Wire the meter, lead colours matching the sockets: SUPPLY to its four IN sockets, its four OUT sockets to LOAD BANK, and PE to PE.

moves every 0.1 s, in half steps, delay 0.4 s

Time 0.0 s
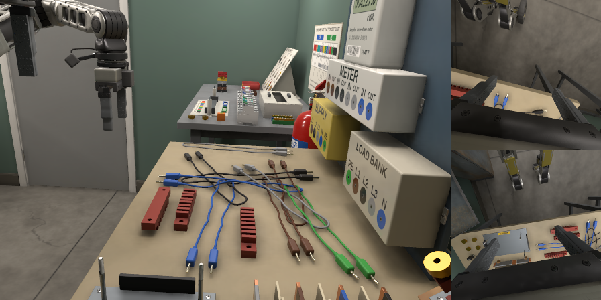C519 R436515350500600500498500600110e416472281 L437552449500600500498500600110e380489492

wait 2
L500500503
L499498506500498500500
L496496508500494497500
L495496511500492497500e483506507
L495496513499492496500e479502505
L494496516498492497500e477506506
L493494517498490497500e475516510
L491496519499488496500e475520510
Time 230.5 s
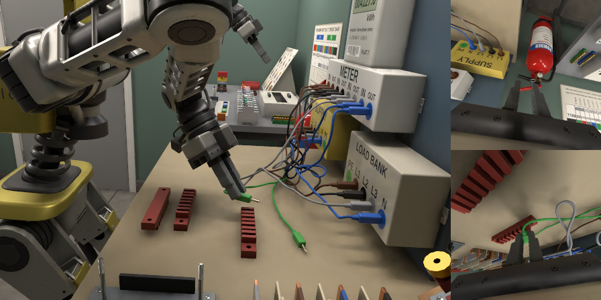C519 R510570395552581473546500589012e490490348 L534518524564577498504500600022e442500564

R474516592500470500500e538506588
R485512604500470500500e533508592
R499506606501472502500e521506585
R509500606501472502500
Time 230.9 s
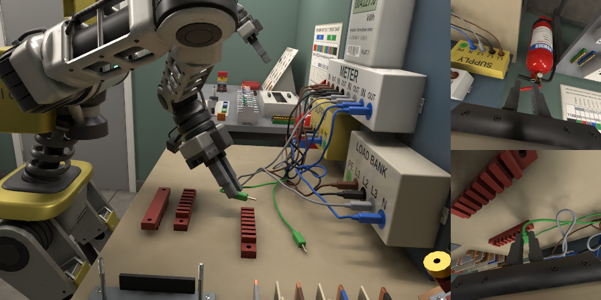C519 R507572400554581477539500592012e493491352 L534518524564577498504500600022e442500564

R516494606500474500500
R524482600502482499500
R534468593500488497500e497490554
R543456585500494497500e492482547
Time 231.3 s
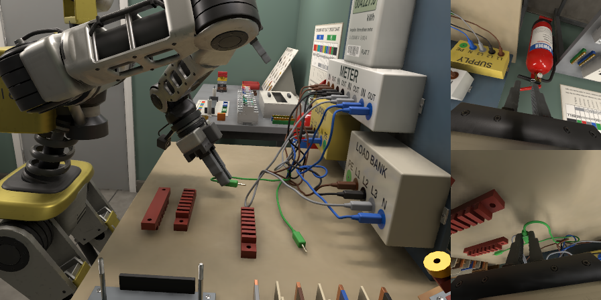C519 R504574421558581488519501598012e499492372 L534518524564577498503500600022e442500564

R552450576502498496500e491484539
R559448569
R566450561499498496500
R573462541
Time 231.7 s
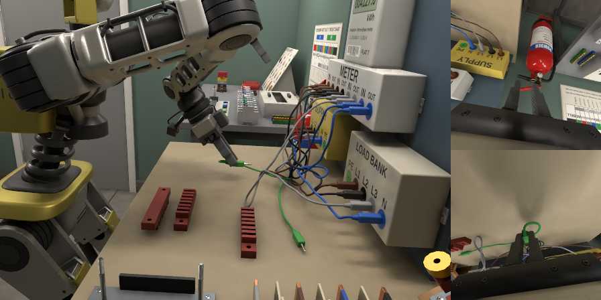C519 R509570443559581497505501600012e500492385 L534518524564577498503500600022e442500564

R578478521500500497500
R583490503e504508495
R585498492
R580514478
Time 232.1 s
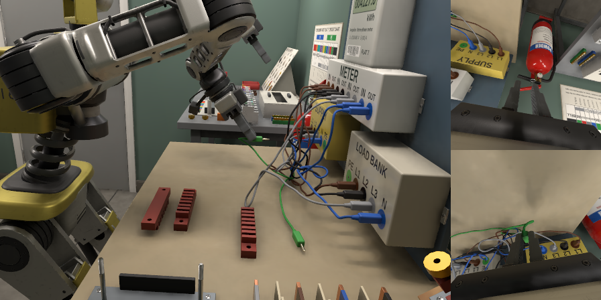C519 R522559458561579497504501600012e498490393 L534518524564577498504500600022e442500564

R572530471
R559530476
R543522484
R523512494
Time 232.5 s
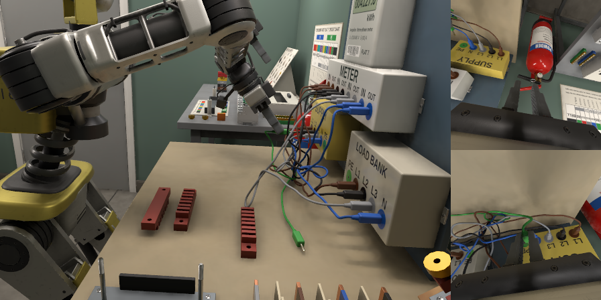C519 R540556460562579497504501600012e499492393 L534518524564577498504500600022e442500564

R508504497
hold
hold
R503502500
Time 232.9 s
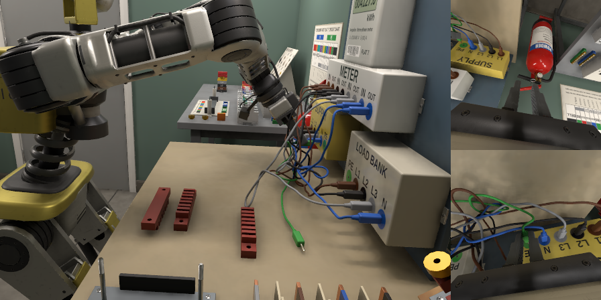C519 R553562455562579497504500600012e502498390 L534518524564577498504500600022e442500564

R506504498501500502500
R510504497e500498503
R516500498
R526500499
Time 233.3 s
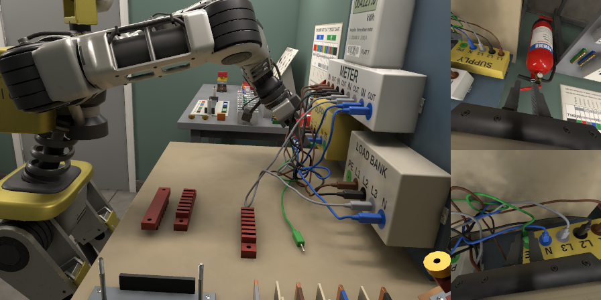C519 R554563455562578497504500600012e502499390 L534518524564577498504500600022e442500564

R535502497
R539502497
R547502496
R544502496
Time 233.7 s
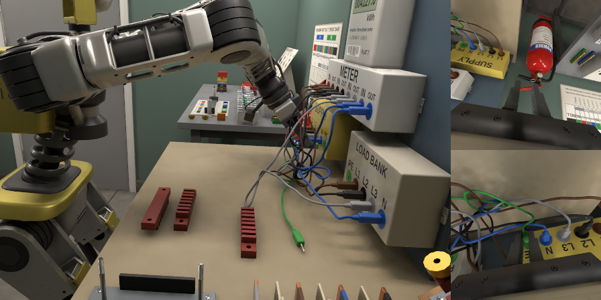C519 R556563455561579498504500600012e502498390 L534518524564577498504500600022e442500564

hold
hold
R516502498
R502502499
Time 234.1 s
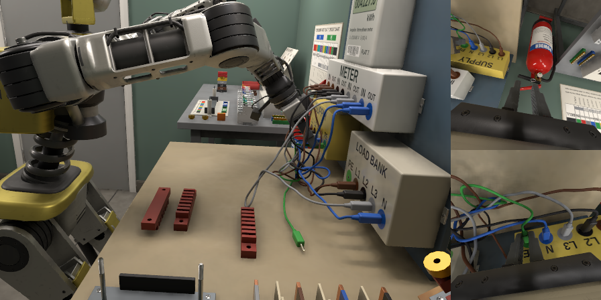C519 R559563455559581497504500600012e502500391 L533518524565576498504500600022e442500564

R499502498
hold
hold
R500502500499500498510
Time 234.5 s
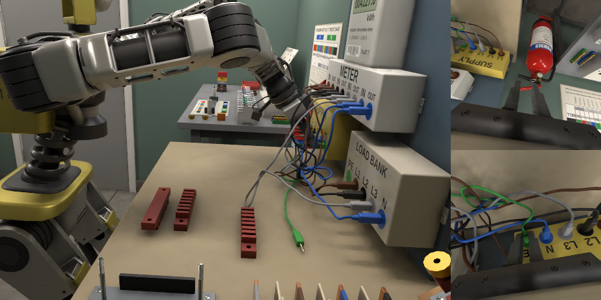C519 R559563455559580498504500600012e502500391 L534518524564576498504500600022e442500564

R499502498499500498509
hold
hold
R498496501
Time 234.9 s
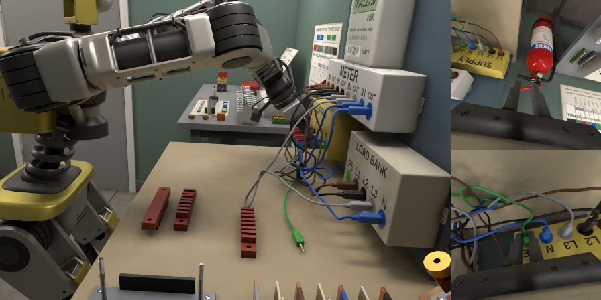C519 R559563455561579498504500600012e502500390 L534518524564577498504500600022e442500564

R484482502
R465468503e493470493
R445464505e490462493
R430470505e488464494
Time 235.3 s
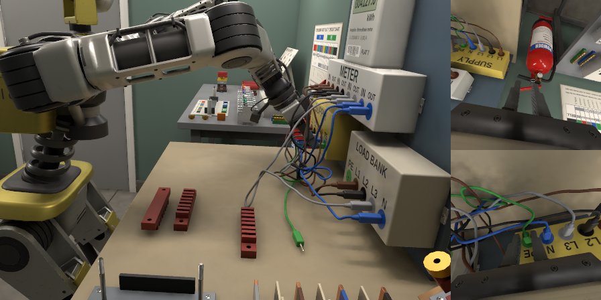C519 R559563454562579497504500600021e502500390 L534518524564577498504500600022e442500564

R414478507e488466496
R405482504500502500486
R405480487500504500500
R413480461500508503500
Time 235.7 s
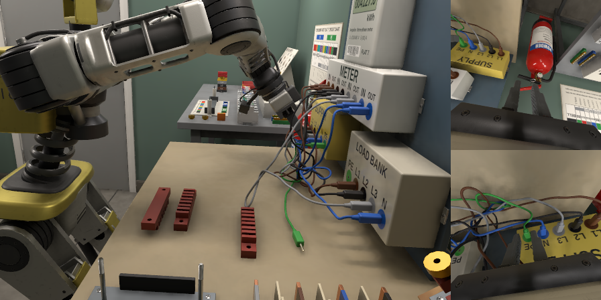C519 R550557455562579498503500600021e501495389 L534518524564577498504500600022e442500564

R431478436501518504500e486468463
R447480418499528506500e485470454
R454480408500530507500e484476443
R456480404502530506500e483480431
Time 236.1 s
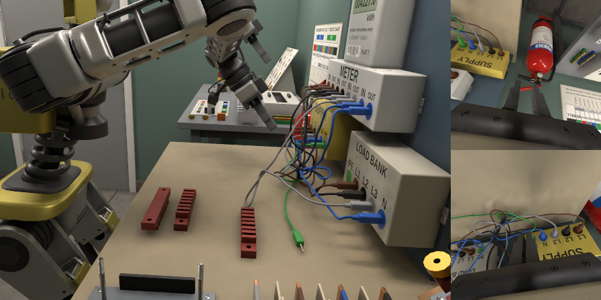C519 R530552454562579497505500600004e498488387 L534518524564577498504500600022e442500564

R462484397502530506500e480486426
R469490394500530507500e477492423
R480498396501532504500e477500426
R492504398500536503500e477506430
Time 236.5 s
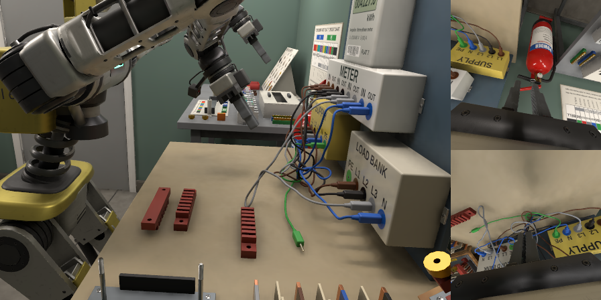C519 R518548436557581486524500597004e495482377 L534518524564577498504500600022e442500564

R503512400498536501500e478514435
R508518401498536501500e477520433
R514522402500536500500e475524434
R517522407500536500500e476526441
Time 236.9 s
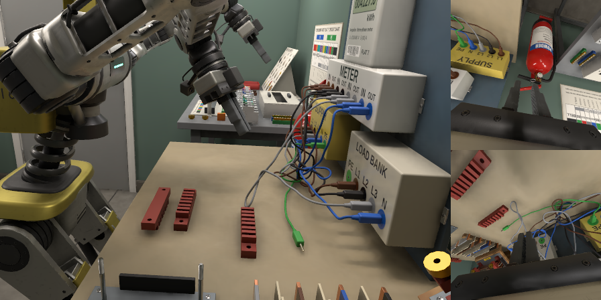C519 R512546416551583476542500591004e490480360 L534518524564577498504500600022e442500564

R517522420500536500500e482524457
R515524435500534500500
R522538448496528498500
R533552457492520496500
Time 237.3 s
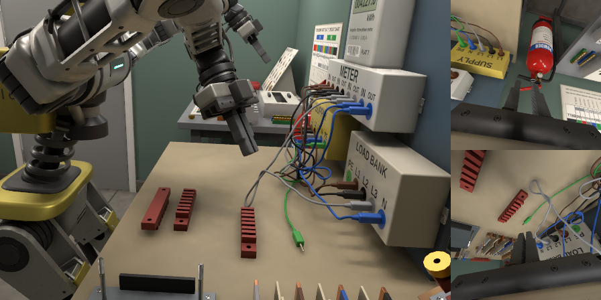C519 R514550392541583462568500574004e485484345 L534518524564577498504500600022e442500564

R539562472492516496500
R540566487494518495500
R543558499495524496500e541524544
R545544505497528500500e539522548
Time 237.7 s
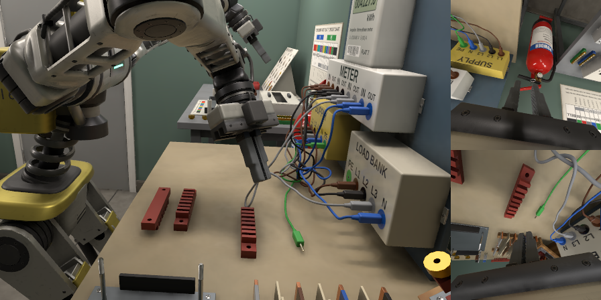C519 R519557378532582452583500556004e483489338 L534518524564577498504500600022e442500564

R536526506500524500500
R522516504502518499500
R511506502
R504500502500502500500
